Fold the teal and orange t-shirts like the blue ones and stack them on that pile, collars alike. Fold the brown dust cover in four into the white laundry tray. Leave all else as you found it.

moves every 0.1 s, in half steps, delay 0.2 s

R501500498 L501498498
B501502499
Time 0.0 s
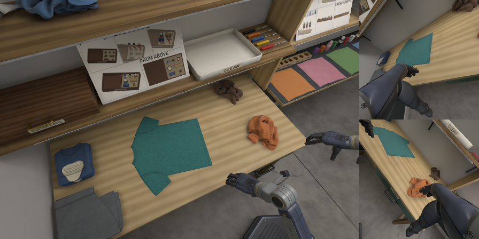C556 R661704347500600500427500569096t515488623i521606624m504606625r487607622l472604602e717715305 L569722311500600500572500431096t515512623i521394624m504394625r487393622l472396602e615715235

L501500498 B505506496
B511512493
B517519490
R493498496 B522525486
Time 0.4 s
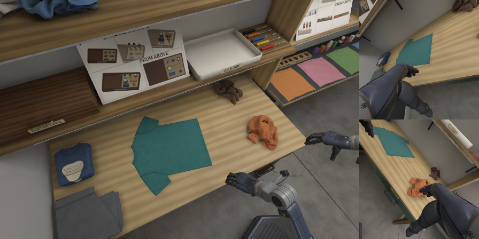C556 R661704347500600500428500569096t515488623i521606624m504606625r487607622l472604602e716715304 L569722312500600500572500431096t515512623i521394624m504394625r487393622l472396602e614715235

B527531483
B531536480
B535540478
B539543476
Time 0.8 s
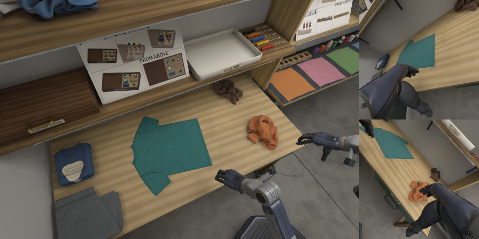C556 R650704346500600500431500572096t515488623i521606624m504606625r487607622l472604602e705715302 L557722315500600500569500428096t515512623i521394624m504394625r487393622l472396602e600715237

B542546474
B544548472
B545550471
B546551471
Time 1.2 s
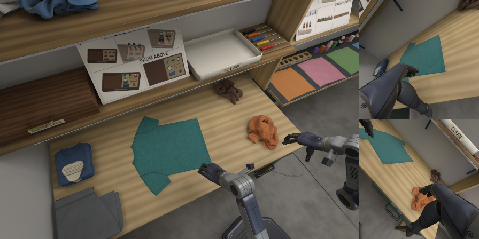C556 R633704347500600500436500577096t515488623i521606624m504606625r487607622l472604602e684715298 L538722322500600500564500423096t515512623i521394624m504394625r487393622l472396602e574715241

B546552471
B546551471
B545550472
B543548473
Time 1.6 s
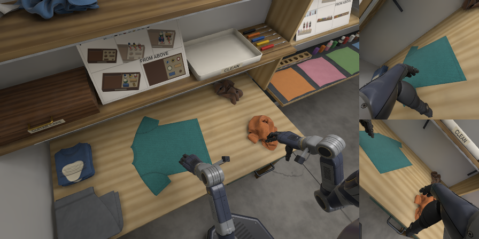C556 R612704348500600500443500582096t515488623i521606624m504606625r487607622l472604602e659715296 L515722333500600500557500418096t515512623i521394624m504394625r487393622l472396602e544715248

B540545474
B537541476
B533537479
B529533482
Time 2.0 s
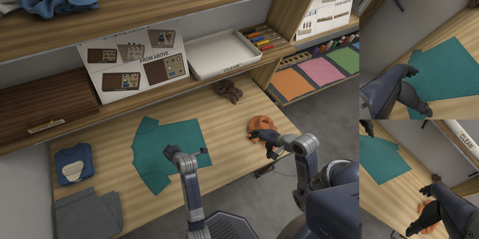C556 R592704352500600500450500587096t515488623i521606624m504606625r487607622l472604602e635715295 L494722344500600500549500413096t515512623i521394624m504394625r487393622l472396602e517715258

B525528485
B520522487
B514516491
B508510494
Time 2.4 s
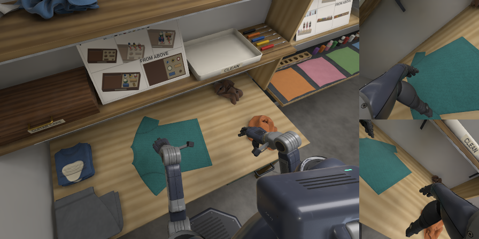C556 R578704356500600500456500590096t515488623i521606624m504606625r487607622l472604602e618715296 L480722354500600500544500410096t515512623i521394624m504394625r487393622l472396602e498715266

B503504498
hold
hold
hold
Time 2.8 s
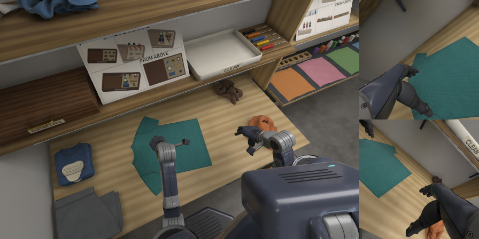C556 R575704356500600500457500590096t515488623i521606624m504606625r487607622l472604602e613715297 L477722356500600500543500409096t515512623i521394624m504394625r487393622l472396602e492715268

hold
hold
hold
hold
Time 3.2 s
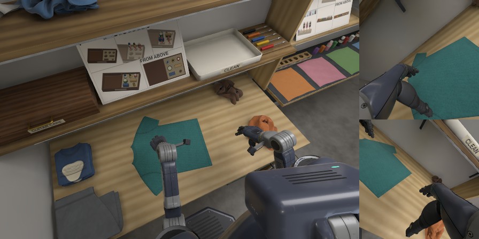C556 R575704357500600500457500590096t515488623i521606624m504606625r487607622l472604602e613715297 L477722356500600500543500410096t515512623i521394624m504394625r487393622l472396602e493715268

hold
hold
E502501
E518509
E544521
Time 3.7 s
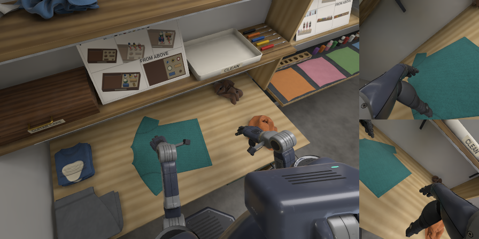C556 R576704356500600500457500590096t515488623i521606624m504606625r487607622l472604602e613715297 L477722356500600500543500410096t515512623i521394624m504394625r487393622l472396602e492715268

E566531
E571533
E552525
hold
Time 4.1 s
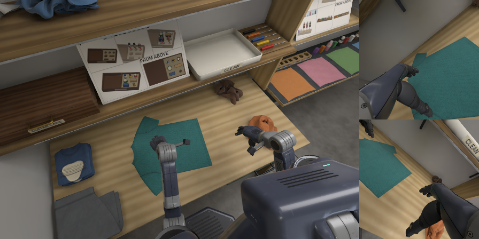C556 R575704357500600500457500590096t515488623i521606624m504606625r487607622l472604602e613715297 L477722356500600500543500410096t515512623i521394624m504394625r487393622l472396602e492715268

hold
hold
hold
hold
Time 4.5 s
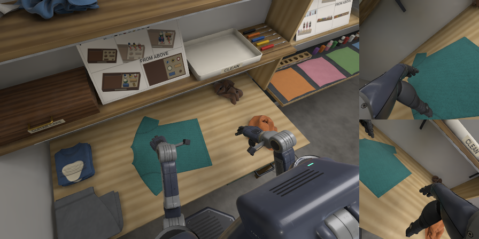C556 R575704357500600500457500590096t515488623i521606624m504606625r487607622l472604602e613715297 L477722356500600500543500410096t515512623i521394624m504394625r487393622l472396602e492715268

hold
R488504497t500502501i500498501m500498500r500498500l500498501 L498502490t500498501i500502501m500502500r500503500l500502501
R477510498500502500500t500510501i500490501m500489500r500489500l500492504 L497504479500502500500t500490501i500510501m500511500r500511500l500508504
R464518497500506500500t500511501i500489501m500488500r500488500l500492504 L493508468500506500500t500489501i500511501m500512500r500512500l500508504
R455524497500506500500t500513500i500488500m500488500r500489500 L489510462500506500500t500487500i500512500m500512500r500512500
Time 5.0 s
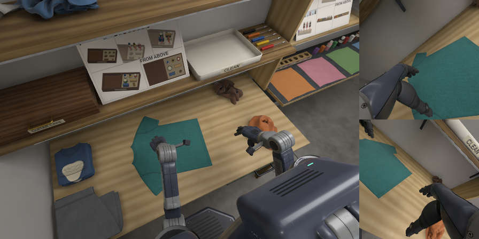C556 R574705357500600500457500590096t515490624i521604625m504605625r487605622l472603603e612715297 L477723355500600500542500409096t515510624i521396625m504395625r487395622l472397603e493715268

R452526495500506500500t500512500i500489500m500488500r500488500l501494503e449510468 L488512459500506500500t500488500i500511500m500512500r500512500l501506503
R453526496500506500500t500513500i500489500m500488500r500488500l501487503e471504473 L492514461500506500500t500488500i500511500m500512500r500512500l501513503
R453528498502506501500t500514500i500489500m500488500r500488500l500482502e521496497 L490518460500506500500t500486500i500511500m500512500r500512500l500518502
R453536498502508501500t500512500i500489500m500488500r500488500l500486501e557492520 L491520458500506500500t500488500i500511500m500512500r500512500l500514501
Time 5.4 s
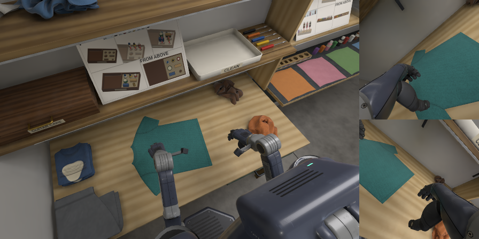C556 R565710356500600499461501592071t515504624i521589626m504590625r488590622l472595607e603717292 L475725349500600500538500408070t515496624i521411626m504410625r488410622l472405607e494717260

R453542496500508500500t500502500i500499500m500499500r500494500l500496500e558490531 L493522457500508500500t500498500i500501500m500501500r500505500l500504500
R453542496500506500500t501513498i500493499m500496499r500495500l500497500e543488535 L493524457500508500500t501487498i500508499m500504499r500505500l500503500
R454542494502506501500t500502500i500495500m500496500r500497500e526490530 L491526458500506500500t500498500i500505500m500504500
R458542496502508501500t500502500e507498514 L490528460500506500500t500498500
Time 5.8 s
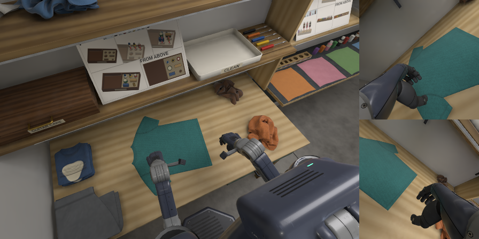C556 R555717356500600500466500594045t515518624i521577626m504577625r488576622l472577609e611716294 L473729340500600500534500406044t515482624i521423626m504423625r488424622l472423609e497718250

R462544496500508500500t500505500i500497500m500499500 L491530463500508500500t500495500i500503500m500501500
R465546495500508500500t501520496i500490498m500496499 L493530464500508500500t501480496i500510498m500504499
R468548494501508503500t500498500i500501500m500499500 L494530466500508500500t500501500i500499500m500501500
R469548495501506503500i500503500 L494530466500508500500t499508501
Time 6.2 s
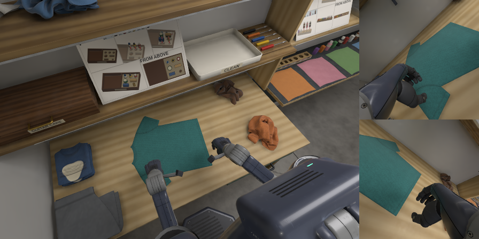C556 R545729355501600500472500596032t515525624i521571625m504573625r488573622l472575609e613715298 L471736330500600500528500404032t516475624i521429625m504427625r488427622l472425609e501718240

R474550495500504500500t499488502i500505501 L495532469
R475552493 L496536472500502500500
R480552495 L495536473
R485550495 L496534476
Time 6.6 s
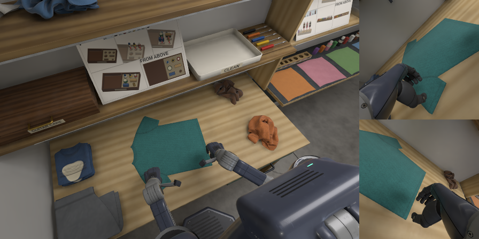C556 R538740354500600500477500597035t515522624i521572625m504572625r488573622l472575609e613715299 L470743324500600500523500403035t515478624i521428625m504428625r488427622l472425609e505716232

R488542497e501500498 L498530481
R493532497 L498524486
R495520496 L498514490
hold
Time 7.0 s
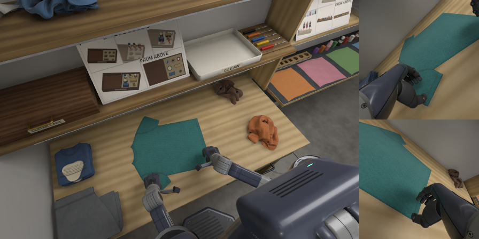C556 R535750354500600500477500597036t515521624i521572626m504572625r488573622l472575609e613715300 L469751319500600500523500403035t515478624i521427625m504428625r488427622l472425609e508714227

hold
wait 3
R501498498 L503498499
hold
hold
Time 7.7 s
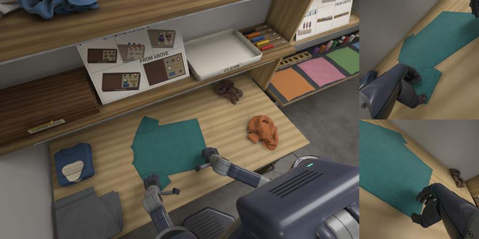C556 R534752353500600500476500597036t515521624i521572626m504572625r488573622l472575609e613715300 L468752318500600500523500403035t515478624i521427625m504428625r488427622l472425609e509714226

hold
R501502498 L501502498
R501508498 L501508498
R501508498 L501512498
R501506498 L501514498
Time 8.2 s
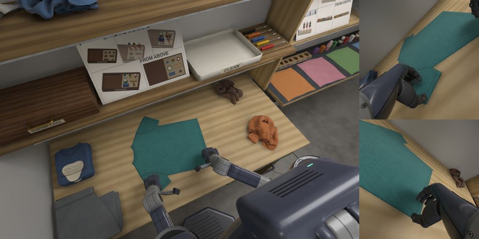C556 R534752353500600500477500597036t515521624i521572626m504572625r488573622l472575609e613715300 L469752318500600500523500403035t515478624i521427625m504428625r488427622l472425609e509714226

R501506498 L501514498
R501504498 L501512498
R501502498 L501508498
R501502498 L501506498
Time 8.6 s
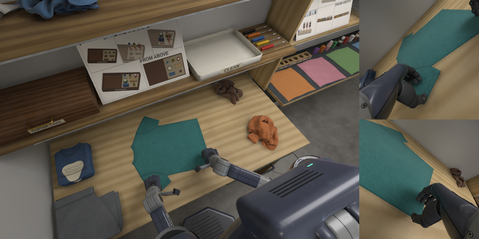C556 R534754353500600500477500597036t515521624i521572626m504572625r488573622l472575609e614714300 L469755318500600500523500403035t515478624i521427625m504428625r488427622l472425609e509714225

L501506498
R501502498 L501506498
L501506498
R501502498 L501506498
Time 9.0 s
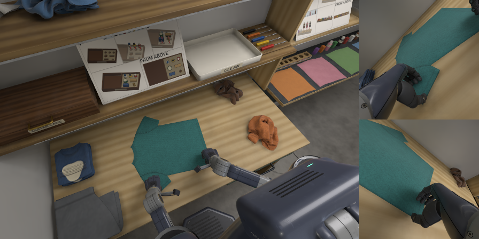C556 R534755353500600500476500597036t515521624i521572626m504572625r488573622l472575609e614714301 L469757318500600500523500403035t515478624i521427625m504428625r488427622l472425609e509714225

L501506498
R500502500 Lm500499500
R500502500
Lt501500500
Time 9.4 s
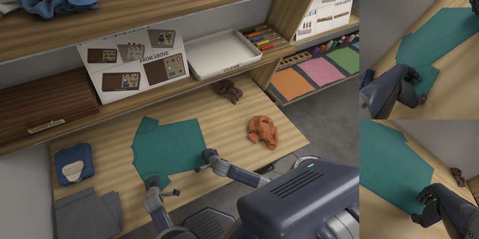C556 R534755353500600500476500597036t515521624i521572626m504572625r488573622l472575609e614714301 L469758319500600500523500403035t515479624i521428625m504428625r488427622l472425609e509714225

R501500498
L502506496m500499501
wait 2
R500500500
R500504500
R501508498 Lt501500501m499498501
